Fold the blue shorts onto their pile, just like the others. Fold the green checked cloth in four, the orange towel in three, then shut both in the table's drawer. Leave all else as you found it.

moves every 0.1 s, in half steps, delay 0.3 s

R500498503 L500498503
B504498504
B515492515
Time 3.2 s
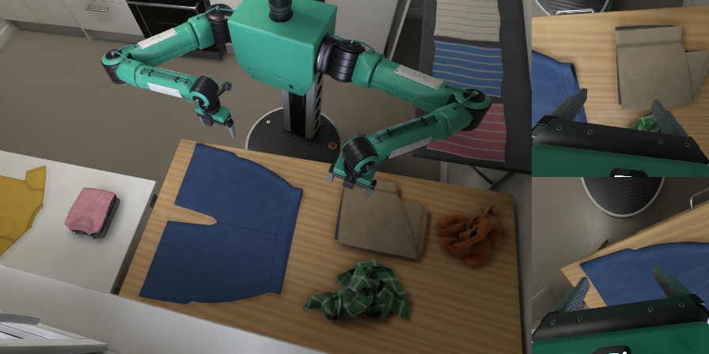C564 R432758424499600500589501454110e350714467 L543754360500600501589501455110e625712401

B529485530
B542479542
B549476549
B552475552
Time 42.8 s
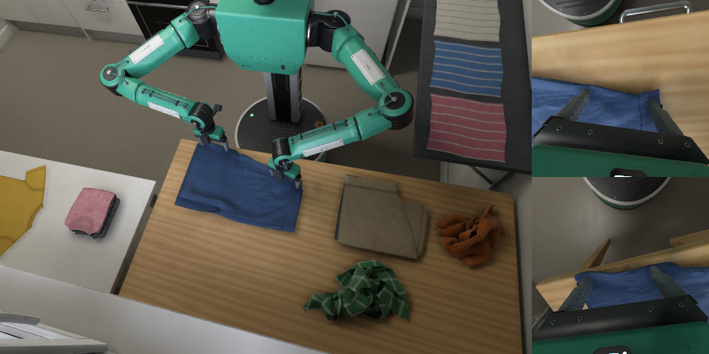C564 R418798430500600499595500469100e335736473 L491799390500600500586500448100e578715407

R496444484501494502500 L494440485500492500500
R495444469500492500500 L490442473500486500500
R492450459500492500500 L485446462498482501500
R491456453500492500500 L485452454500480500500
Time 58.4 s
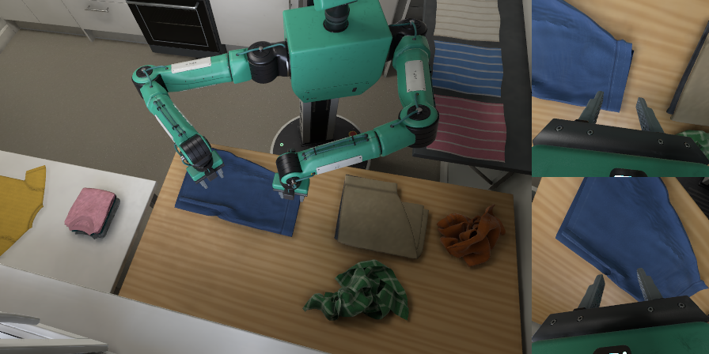C564 R429764374501600500579500561056e377721452 L497772360500600500597500477057e586704384

R530500473498462501500 L504502512
R530500473500462500500 L504504512
R532500472500462500500e513496456 L504504512e497502500
R533502474500462500500 L502504513e498498501
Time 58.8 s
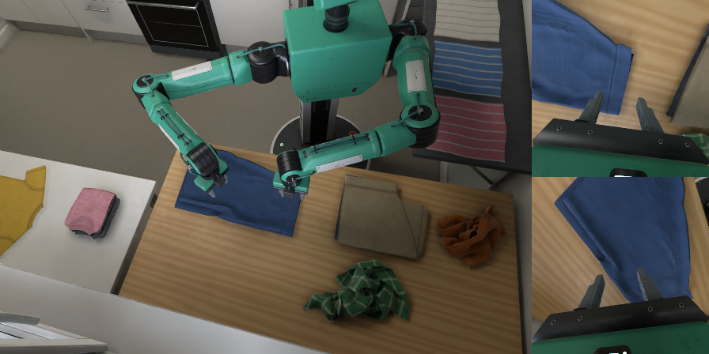C564 R434765367500600500560500580056e379721442 L497773362500600500597500477057e587704384

R531500475498462501500 L502502513
R531502478498462501500 L502502513
R532502477500462500500 L503502510
R534502478500462500500 L503504510
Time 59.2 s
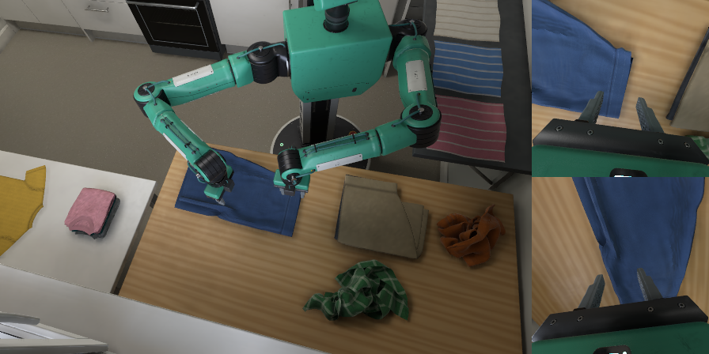C564 R441766361500600501535499594056e382721434 L498774364500600500597500477057e588704384

R535502480500462500500 L503504510
R533502481498462501500 L504504512
R536502482498462501500 L504504512
R536504482499462498500 L503504510
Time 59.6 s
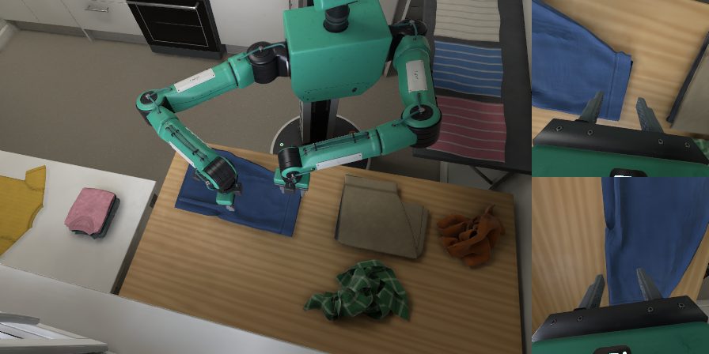C564 R447767356500600501508499600056e385722425 L498775366500600500597500477057e588704384

R537506483499462498500 L503506510
R537508483500462500500e520496463 L503506510
R537510483500462500500 L503506510
R539512482500462500500 L503508510
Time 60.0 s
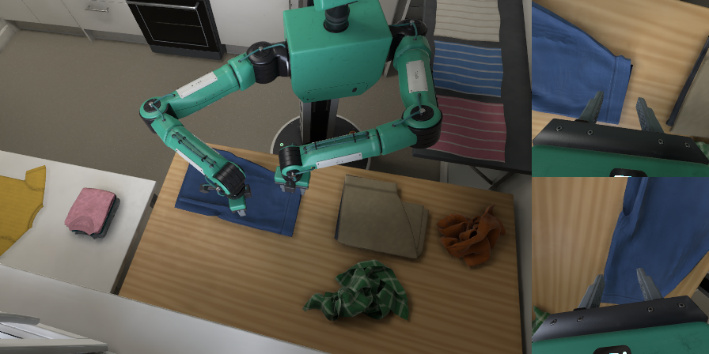C564 R454768352500600501480499598056e389722418 L498776368500600500597500477057e588704384

R540516484498462501500 L503510510
R539516482498462501500 L503510510
R540518484500462500500 L503508510
R543520484499462498500 L503510510
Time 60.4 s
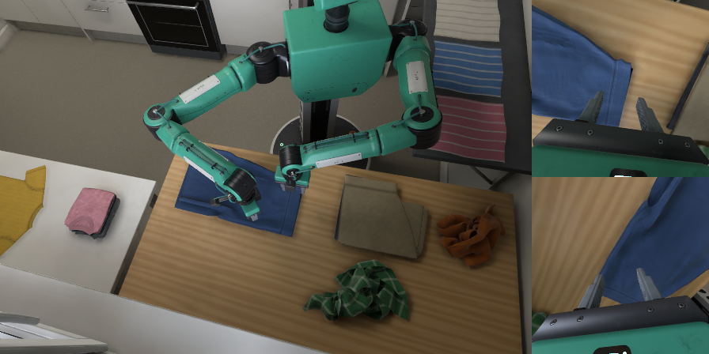C564 R462771348500600501453499589056e394722411 L498778370500600500597500477057e589705383

R543522484499462498500 L501512509
R542524482500462500500 L501512509
R543524484498462501500 L501512509
R544524486498462501500 L503512510
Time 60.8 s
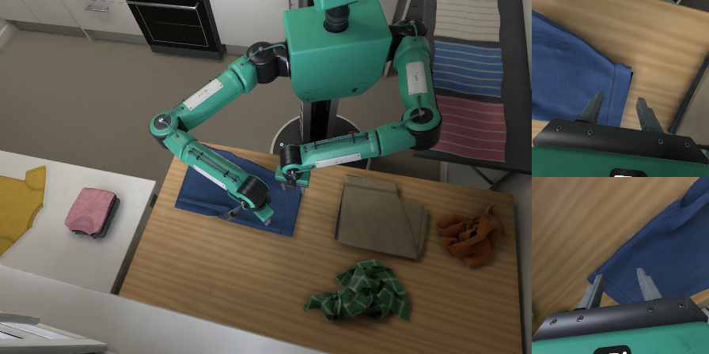C564 R471775344500600500431500572056e399724404 L498781372500600500597500477057e589706383

R545526487500462500500 L503512510
R543528488500462500500 L501512509
R540524491499464498500e529508475 L500512507
R536520492499470498500e527502476 L500510507
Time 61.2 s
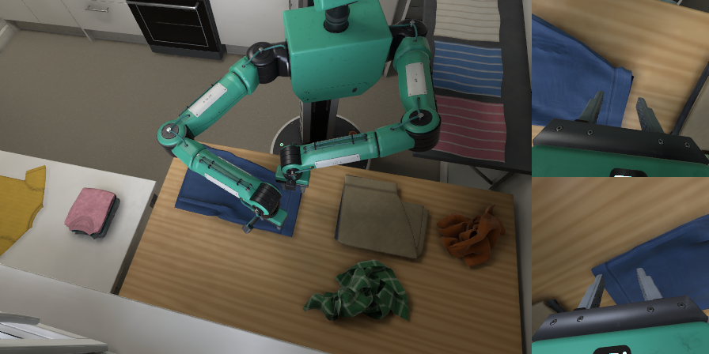C564 R479781340499600500414499550056e405727397 L499784373500600500597500477057e589708383

R527514493498478501500e522504482 L502508506e496500501
R519510496498484501500 L504504505e497502500
R512502499 L502500503e497500500
hold
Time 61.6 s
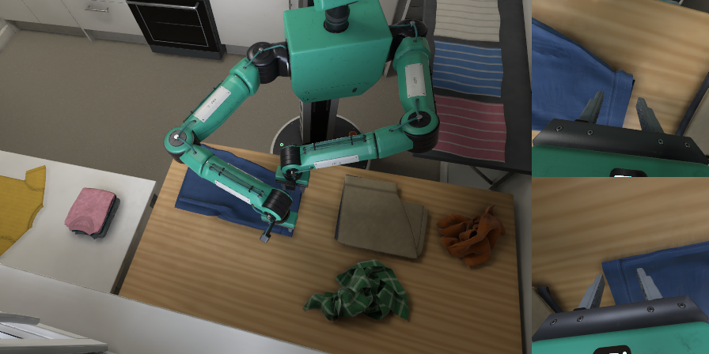C564 R487786338500600501404500528056e411728392 L498787375500600500597500477057e588709383

L501498502498502501500
hold
hold
hold
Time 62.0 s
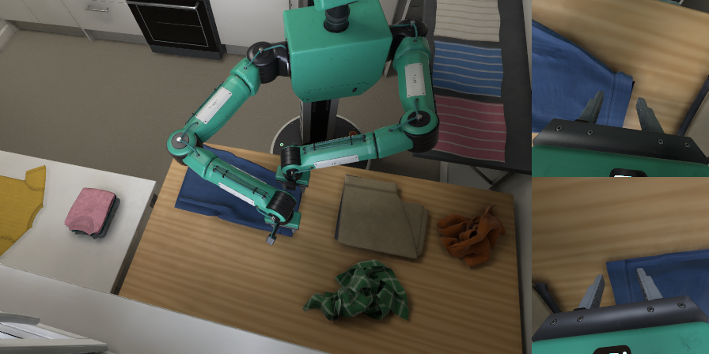C564 R489787337500600500403500523056e413729390 L499787375500600500597500477057e588709383

hold
hold
R504496502
L502498503
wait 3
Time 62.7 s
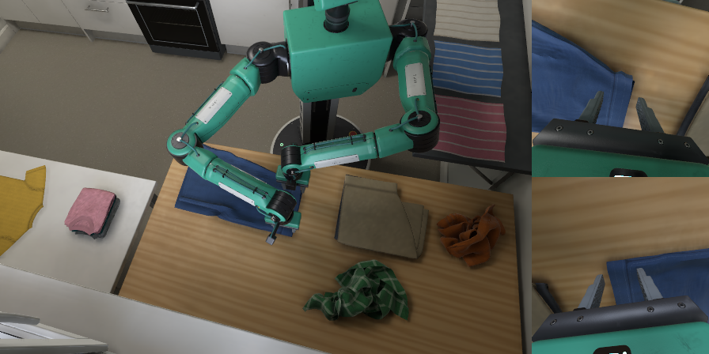C564 R489787337500600500403500523056e413729390 L499787375500600500597500476057e588708383

R495514506 L497512507
R490528510 L493528510
R491536511 L491536511
R493534507 L494538509
R496534508 L497538507
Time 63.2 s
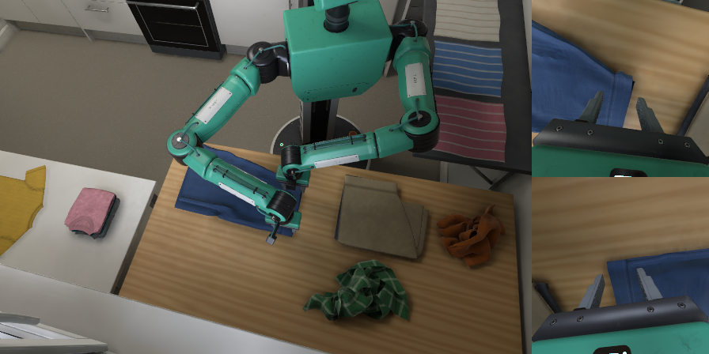C564 R489788337500600500403500523056e413730391 L498788375500600500597500476057e588709383

R497530507 L499534506
R499518506 L501520504
hold
R501498502 L501500502
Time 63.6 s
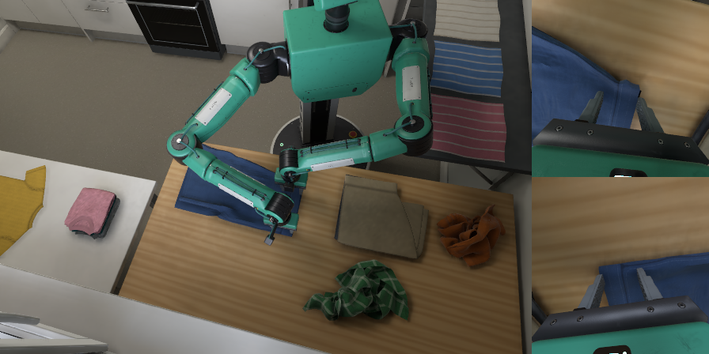C564 R487796339500600500403500523056e411733392 L497796377500600500597500476057e586714383

hold
hold
hold
R501500502
R501502502 L501502502
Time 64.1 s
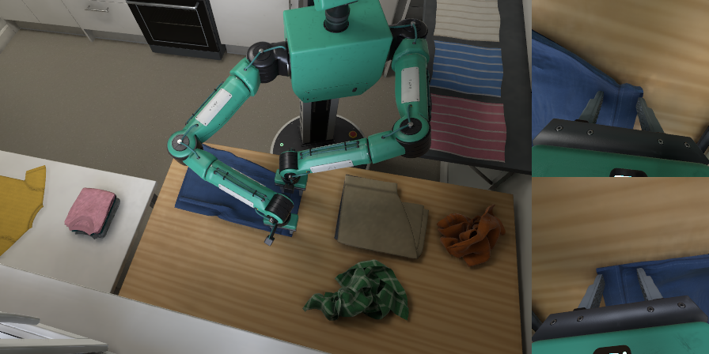C564 R487798339500600500403500523056e411734392 L497799377500600500597500476057e585716383

R501504502 L501504502
R501506502 L501504502
L501504502
R501504502
L501504502
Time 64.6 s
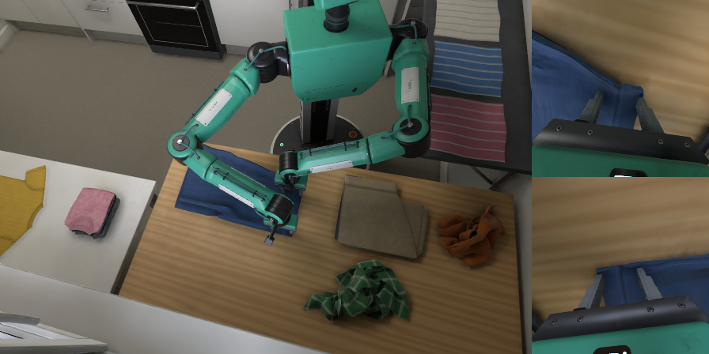C564 R487799339499600500403499523056e411734392 L497800377500600500597500476057e585716383

hold
R501504502
hold
L501506502
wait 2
R501506502500500500490 L501504502500500500490
R501506502500500500490 L501504502500500500490
R501504502500500500490 L501506502500500500490
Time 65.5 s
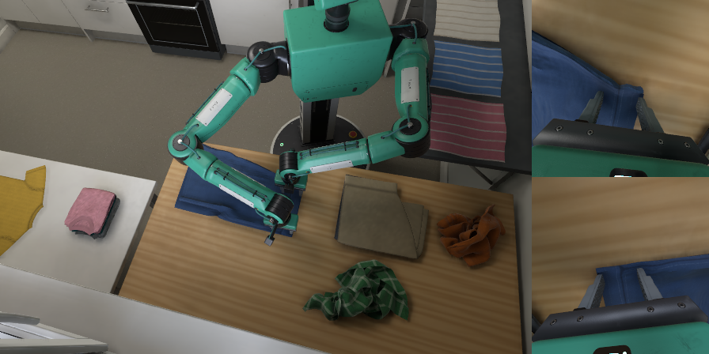C564 R487799339499600500403499523056e411735392 L497800377500600500597500476057e585717383

R501504502500500500490 L502504503500500500490
R503504500502500499490 L502504503501500502490
R503504500500500500490 L502506503501500502490
R503506500499500498490 L502506503500500500490
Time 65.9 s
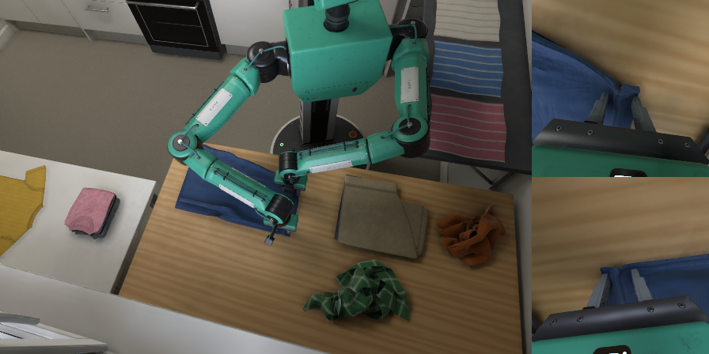C564 R487799339499600500403499523037e411735392 L496800377500600499597500476038e585717383

R501504502499500498490 L502506503502500499490
R501506502500500500490 L502506503502500499490
R501506502500500500490 L502506503500500500490
R501504502500500500493 L502506503500500500493
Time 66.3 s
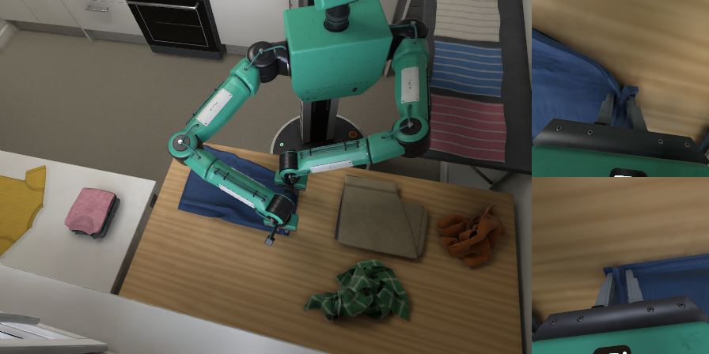C564 R487799339500600500403500523019e412735392 L496800377500600499597500477021e585717383

R500504500500500500493 L502504503502500499494
R500504500500500500493 L502504503502500499495
L502506503
hold
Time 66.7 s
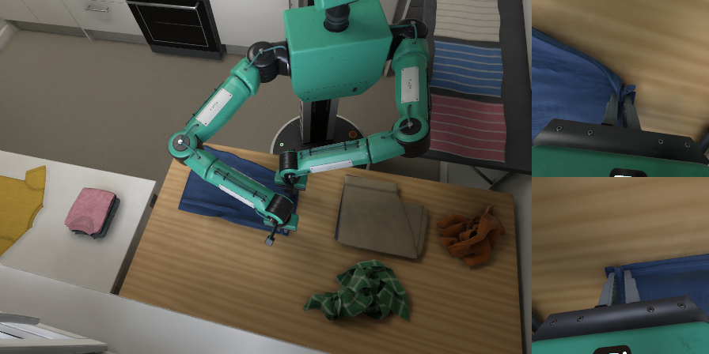C564 R487799339500600500403500523013e412735392 L496800377500600499597500477009e585716383

hold
hold
R500506500 L502504503
hold
L502506503
hold
R500504500
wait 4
R501498502 L502496503
R501488502 L502488503
R500476500 L502478503
R501466502 L504466505
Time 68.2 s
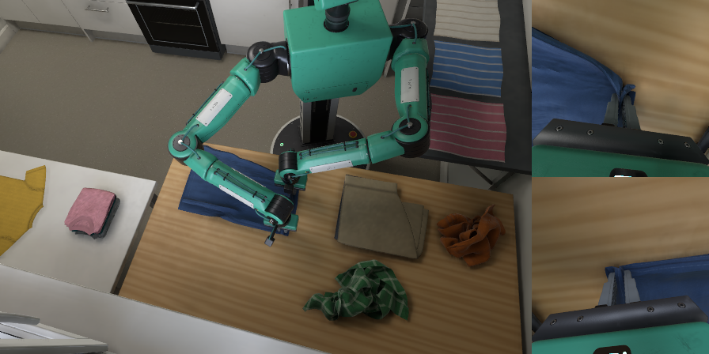C564 R487799339500600501403500523013e412735392 L496800377500600500597500477008e585717383

R501458502 L504458505
R501456502 L502456503
R501458502 L502460503
R501464502 L502466503
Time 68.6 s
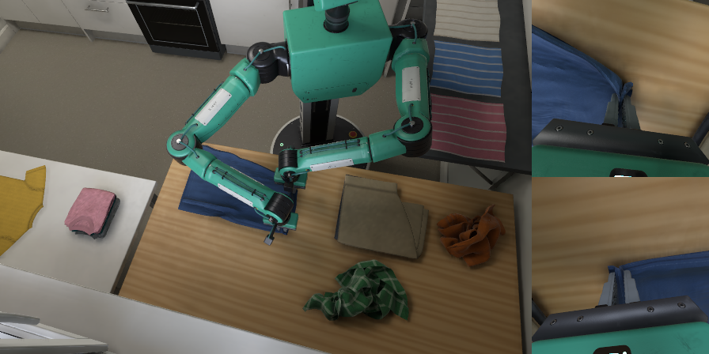C564 R487794339500600501403500523013e411733392 L496795377500600500597500477008e586715383

R501472502 L501474502
R501480502 L502482503e501488502
L502490503
hold
